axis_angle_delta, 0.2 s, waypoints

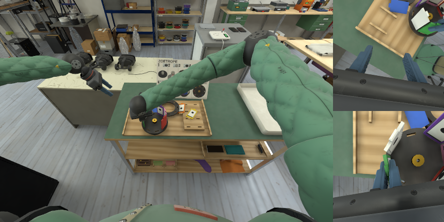R 628 151 144, 42 11 -90, 25 -97 0, 5. L 727 335 264, 17 -47 -87, -94 -34 0, 64. Base. Head 0 48. Camera 144 7 745, 66 0 -75, 1 -100 0

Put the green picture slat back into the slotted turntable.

right position: -0.1 -0.1 0.1; rotation: -0.05 0.06 1.00 1.0; gripper: 0.0
left position: 0.0 0.0 0.0
base: 0.0 0.0 0.0
head: 0.0 -0.1
